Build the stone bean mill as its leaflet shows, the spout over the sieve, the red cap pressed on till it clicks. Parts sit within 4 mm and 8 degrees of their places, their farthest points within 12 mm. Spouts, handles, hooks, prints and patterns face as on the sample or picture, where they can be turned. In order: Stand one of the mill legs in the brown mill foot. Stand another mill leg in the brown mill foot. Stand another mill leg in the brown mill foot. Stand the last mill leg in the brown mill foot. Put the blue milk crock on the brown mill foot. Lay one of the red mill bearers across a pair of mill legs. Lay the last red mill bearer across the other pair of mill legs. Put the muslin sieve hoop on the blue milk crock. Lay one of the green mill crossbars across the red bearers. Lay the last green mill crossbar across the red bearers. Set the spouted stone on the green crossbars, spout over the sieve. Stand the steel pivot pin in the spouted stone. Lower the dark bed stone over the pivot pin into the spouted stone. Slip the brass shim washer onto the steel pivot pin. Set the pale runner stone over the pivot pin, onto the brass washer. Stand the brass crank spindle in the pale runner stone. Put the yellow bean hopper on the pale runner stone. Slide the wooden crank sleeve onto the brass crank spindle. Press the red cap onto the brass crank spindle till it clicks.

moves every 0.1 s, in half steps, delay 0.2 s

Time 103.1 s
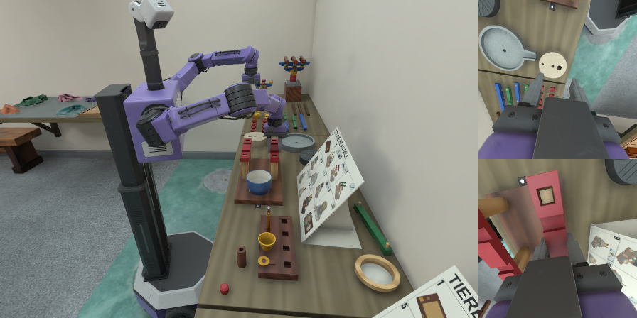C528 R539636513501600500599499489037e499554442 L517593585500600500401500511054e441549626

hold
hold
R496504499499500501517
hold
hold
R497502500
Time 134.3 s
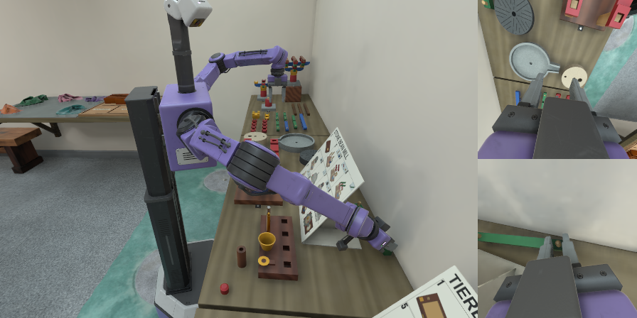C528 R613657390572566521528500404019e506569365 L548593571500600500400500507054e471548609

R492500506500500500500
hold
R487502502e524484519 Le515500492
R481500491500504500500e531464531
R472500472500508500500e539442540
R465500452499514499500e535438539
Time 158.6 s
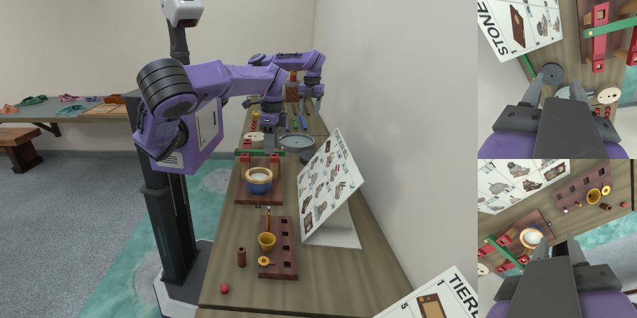C528 R524593429501600500459500409039e462528371 L576593508500600500415500553054e526548578

B501500408
B501500407
R496500502 B500500406
B500500406
B500500406
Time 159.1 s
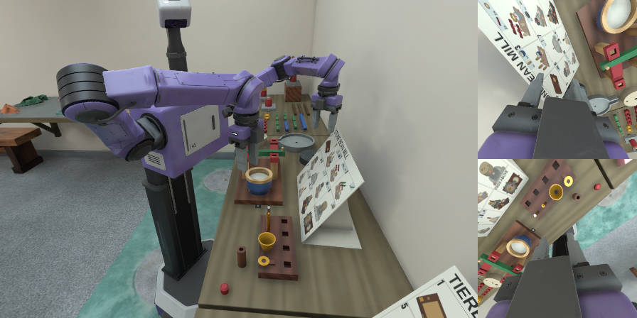C528 R504594405500600500432500427039e427528369 L577593465500600500436500576054e551548546

B500500406
B500500408
B500500410
B500500413
B500499415
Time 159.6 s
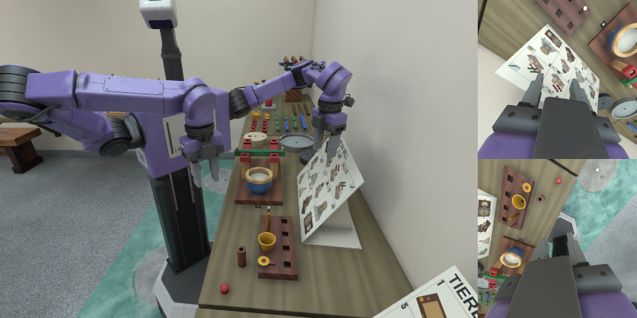C528 R476594388500600500412500452039e391528378 L564593421500600500463500593054e565548507

B500499418
B500499422
B500499426
B500499431
B499500433
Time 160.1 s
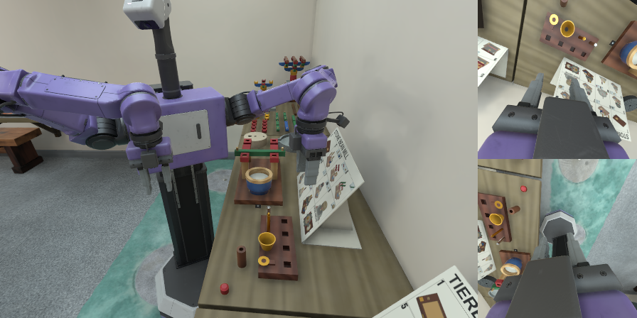C528 R447593381500600500402500479039e363528396 L541593387500600500491500600054e566548470

L499500504 B498500438
R499500504 B499500445
L500500506 B500500452
B501500459
R501502501 B501500466
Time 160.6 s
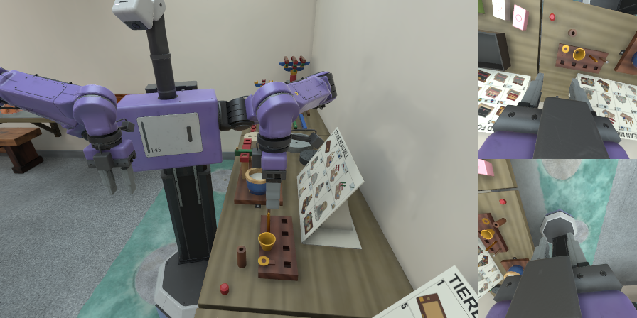C528 R424593382500600500400500501039e345528414 L517593367500600500513500599054e560548442

R500502503500498500500 B500500472
R500500506 L500500506 B500500478
R500500506 B500500485
R502500504 L503500505 B500500492
B497500500
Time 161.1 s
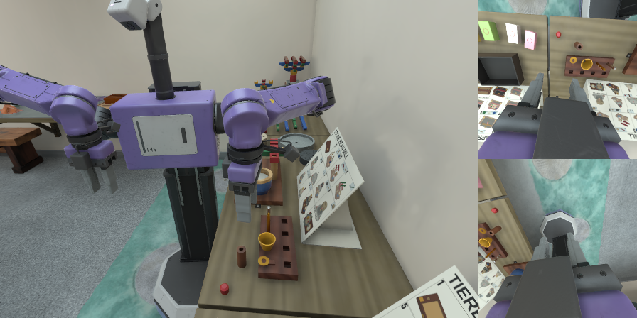C528 R413594384500600500401500512039e338528425 L504593359500600500525500597054e555548428

B490500511
L500500506 B480499526
R500498508 L501496511 B468498540
R503496511 L504496514 B458498551
B449497559
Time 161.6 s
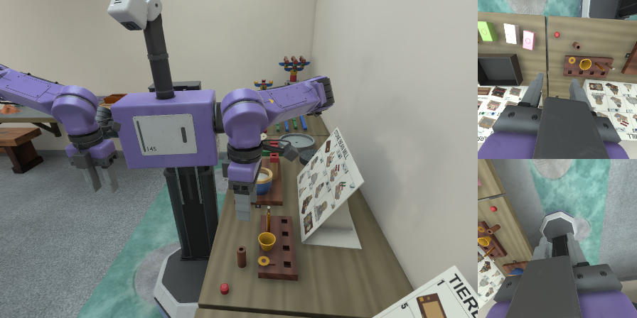C528 R414594386500600500401500510039e339528427 L506594362500600501523499597054e556548434

B442496569
R499502504 L497500506 B436496578
B434495580
L498498509 B433495582
L497498506 B434495582
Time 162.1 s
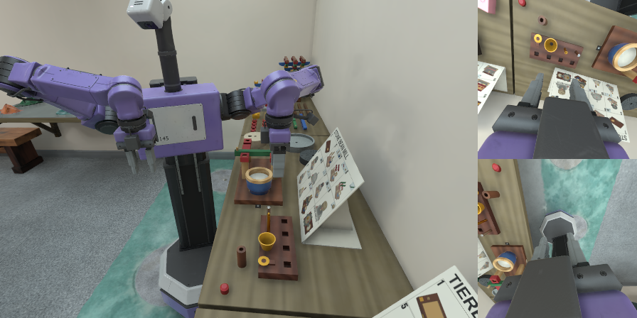C528 R434594409500600500401500488039e352528432 L529594406500600500501500600054e561548486

B437496577
B442496572
B448497562
R482508476 B456498552
L475500465 B468499539
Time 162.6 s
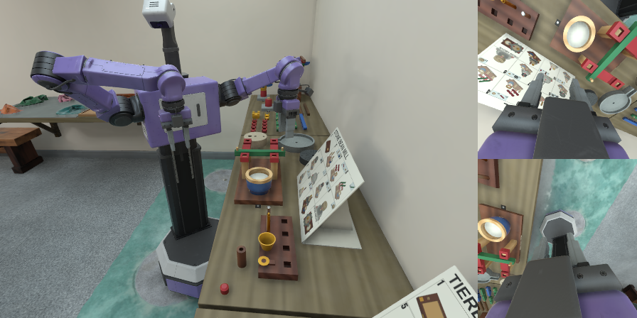C528 R452593446499600499408499461039e364529442 L544593469499600499474501597054e551548550

B479499526
R492504488 L494500486 B491499513
L510504501
hold
hold
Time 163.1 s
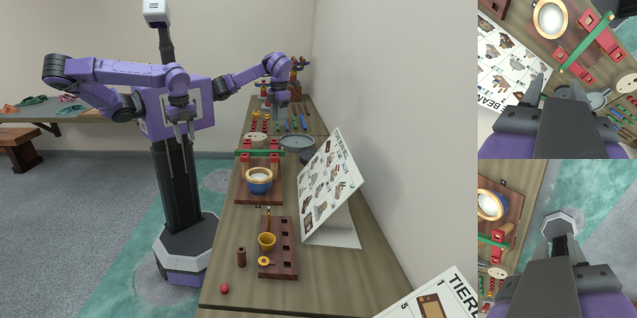C528 R452593459501600500413501451039e366531447 L539593493501600500463500593054e540546574

R490504491
hold
hold
hold
hold
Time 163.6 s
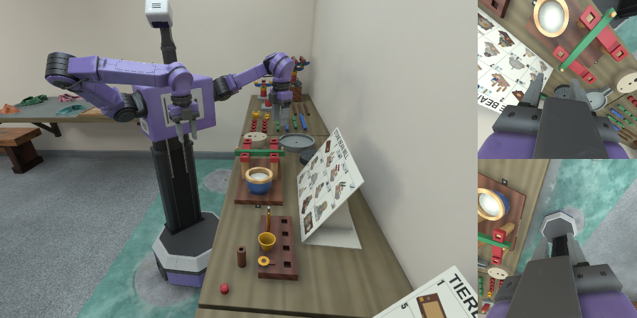C528 R453593459500600500413500451039e366531447 L541593493500600500462500593054e541546574

hold
hold
hold
hold
hold
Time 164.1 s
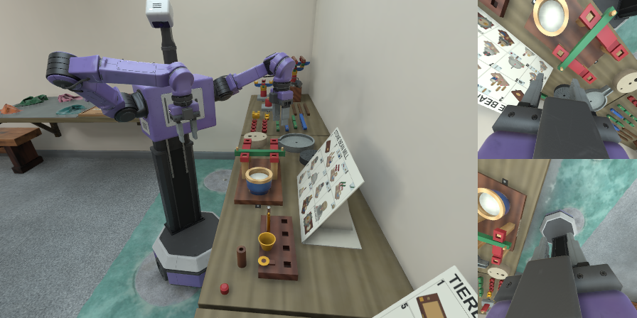C528 R454593460500600500413500450039e366531447 L542593494500600500462500593054e541546574

R497504500 L503498503500498500500
L508492509500494500484
L521494521497488500500
L539500535494480500500
L559516548493470502500
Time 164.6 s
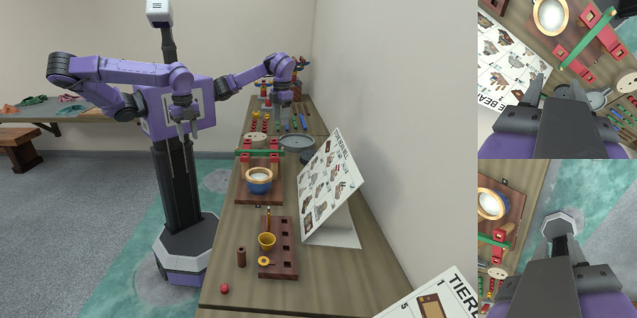C528 R454594460500600500413500450039e366531447 L542593494500600500462500592049e541546575

L575532557492464500500
L590548562490456502500
L600560562489454501500
L607568558489450501500
L610574551489450498500
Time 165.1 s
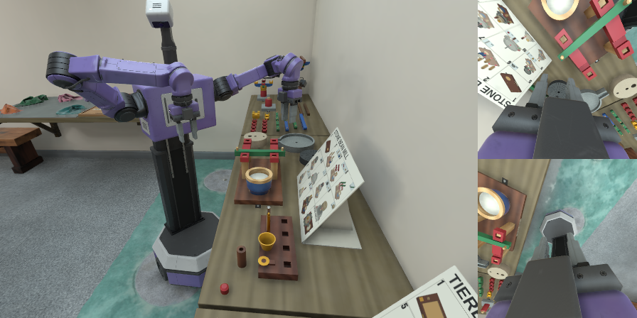C528 R454594460500600500413500450039e366531447 L553596503500600495445504584038e542551585

L614578540489448498500e501562552
L615582533490450496500e502556537
L619584523488450495500
L620586516490450493500
L621588509490450493500
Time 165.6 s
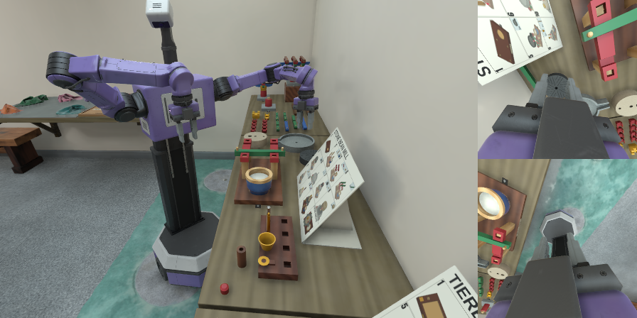C528 R454594460500600500413500450039e366531447 L575609513502599488421509561038e543561596

L620590500490450493500
L618592491491452492500
L617594484491454492500
L611594478491458492500
L602592476492462491500
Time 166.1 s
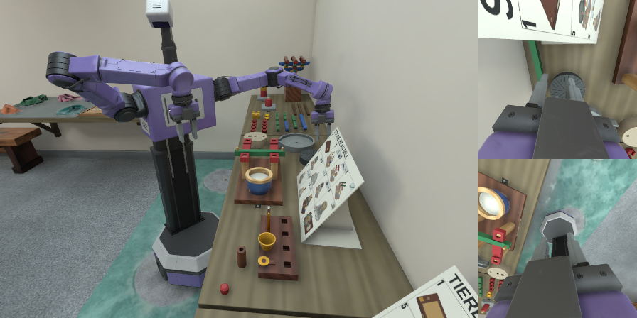C528 R454594460500600500413500450039e366531447 L598626515510598483406515531038e544565592

L581588476494468492500
L560582478495476493500
L533568484
L515552489497492497500
L501534493
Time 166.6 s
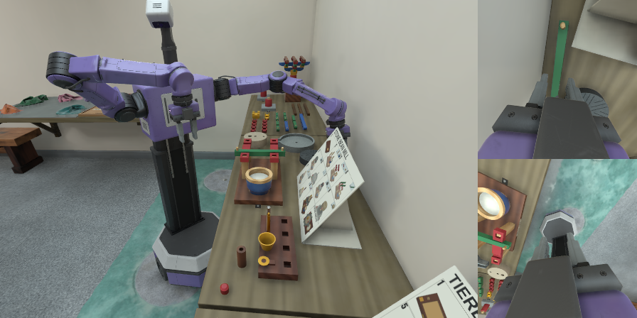C528 R454594460500600500413500450039e366531447 L617644511518597483402519507038e546569576

L496522496
hold
hold
hold
hold
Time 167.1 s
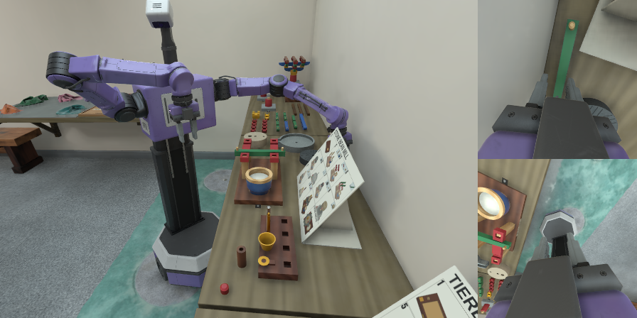C528 R454594460500600500413500450039e366531447 L619651510519597482402520503038e546572572

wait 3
L494500497
L496500496
hold
L494500497
hold
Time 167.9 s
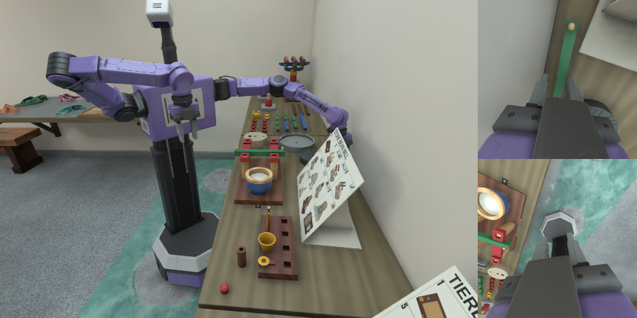C528 R454594460500600500413500450039e366531447 L620651509519597482402520503038e547572572

hold
L492506500501500499500e501522501
L489514501
L487528502
L489538501
L489544501
L490544499
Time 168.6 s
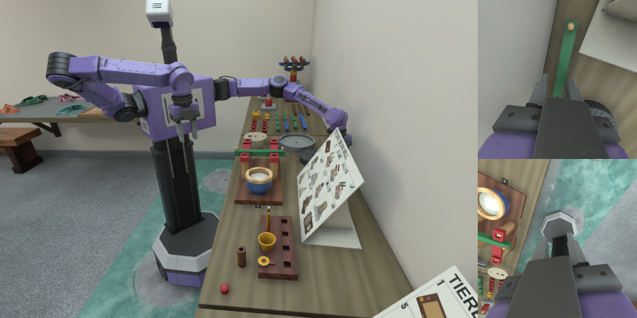C528 R454594460500600500413500450039e366531447 L619653509520596483402521503038e547574572

L492540500
L493532499
L492522500
L493514499499500499500
hold
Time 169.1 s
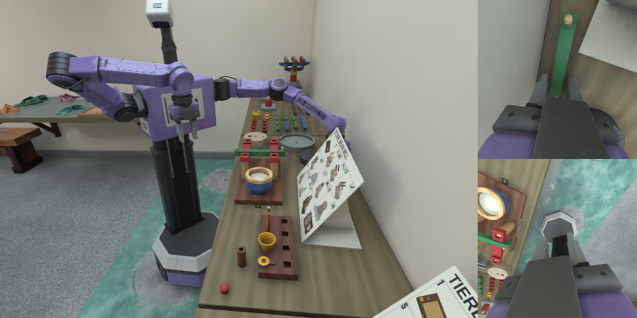C528 R454594460500600500413500450039e366531447 L619661509520597483402521503038e546577570

hold
hold
L493500502500500500462
hold
hold
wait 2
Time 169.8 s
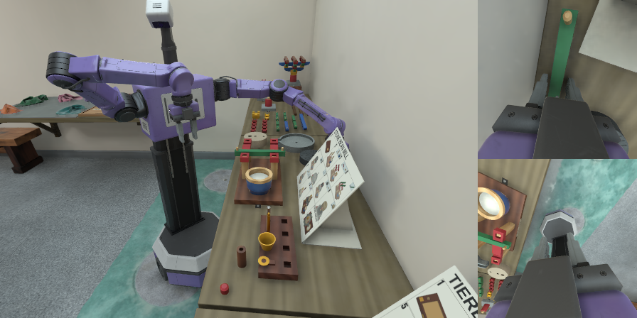C528 R454594460500600500413500450039e366531447 L618663509520596482402521503038e546578570

hold
L494502500
L494494500
L494482500
L496464499
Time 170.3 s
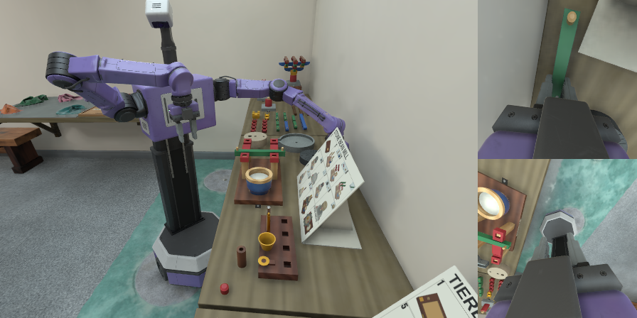C528 R454594460500600500413500450039e366531447 L618662509520596482402521503022e546578570

L494446497
L493436499
L493434499
L494434500
L494436500
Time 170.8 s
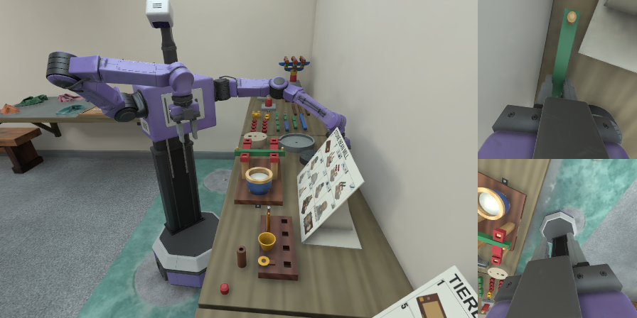C528 R454594460500600500413500450039e366531447 L619656509520596482402521503022e547574572

L494434500
L494434500e501494511
L494434500
L493434499
L494434500
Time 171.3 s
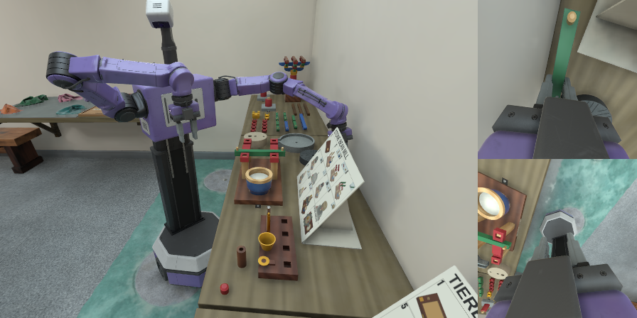C528 R454594460500600500413500450039e366531447 L619644509520596482402521503022e546569575

L494434500
L494434500
L493436499
L493436499
L496436499
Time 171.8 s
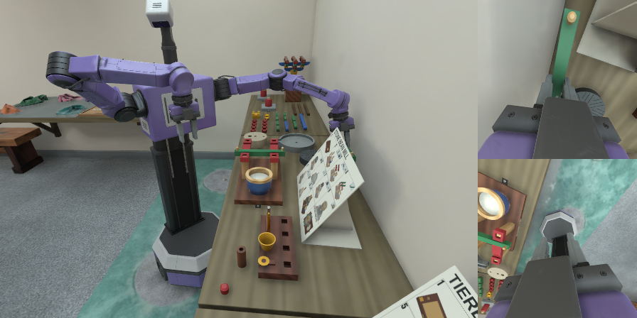C528 R454594460500600500413500450039e366530446 L618631509520596482402521503022e546565577

L496436499
L496434499
L493434499
L492432500e500492494
L486424501500502500500e500494500
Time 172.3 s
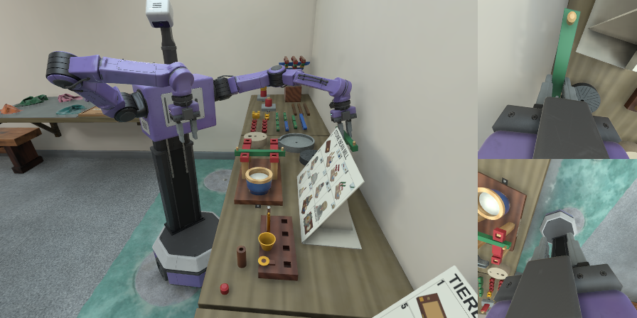C528 R454594460500600500413500450039e366530446 L618619509520596482402521503022e545561577

L477412501501508501500
L459396504501518501500
L438390506502528504500
L414402509502540504500
L397424513502548507500
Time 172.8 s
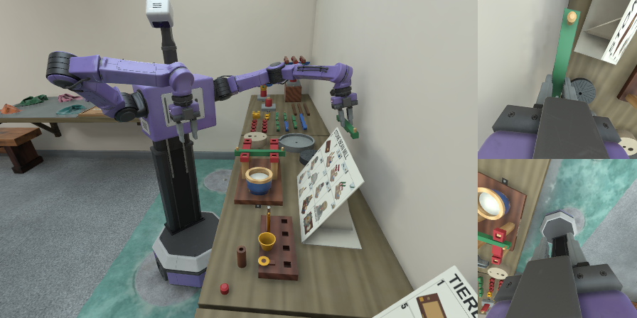C528 R454594460500600500413500450039e366530447 L616604509519596482402521506022e544557578

L389452513503552505500
L388472515503554508500
L385490515505556507500
L385500515505556507500
L383510514505556507500
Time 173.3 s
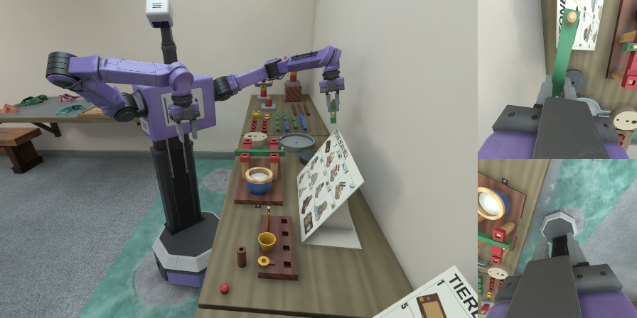C528 R454594460500600500413500450039e366531447 L599589512511597478408518534022e543554588

L385516515506556508500
L385524515506556508500
L385530518506556508500
L385534518507556507500
L385538518506556505500
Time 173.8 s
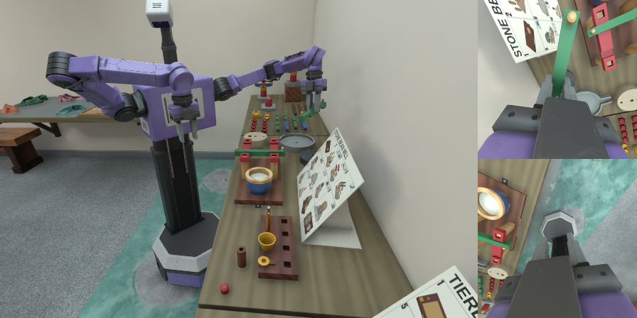C528 R454594460500600500413500450039e366531447 L578590515500598479425513565022e541557597

L386542516506556505500
L386546516506556505500
L388550518507556504500
L388554518507556504500
L388560518509556502500
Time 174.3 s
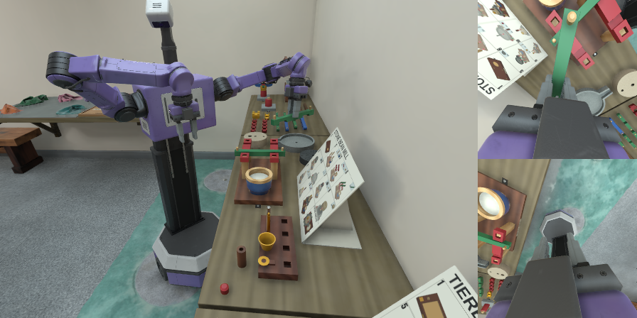C528 R454594460500600500413500450039e366531447 L557597519490598485453509588022e540562603

L388564518509554502500
L390570517509554502500
L396576517509552502500
L412580515506546503500
L428580511504536501500
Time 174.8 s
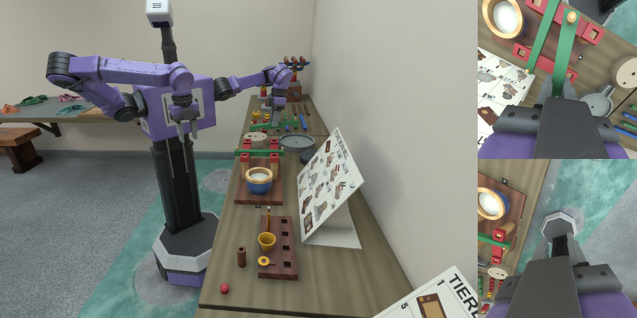C528 R454594460500600500413500450039e366530447 L537608523486599495487503599022e540565605

L454570507503524500500
L473556503
L487538499
L493526499
L497514497
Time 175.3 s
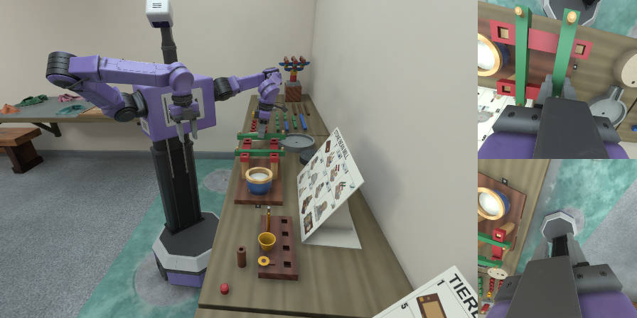C528 R454594460500600500413500450039e366530447 L524622525485599502511500599022e541567604

hold
hold
hold
hold
hold
L498500496
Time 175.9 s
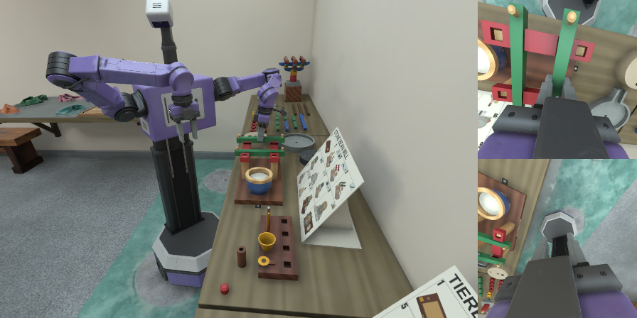C528 R454594460500600500413500450039e366530447 L523626526485599502511500599022e541567604

L500500494
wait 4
L497506497497500503500
L497510497495498503500
L497518497490498505500
L497522497490498505500
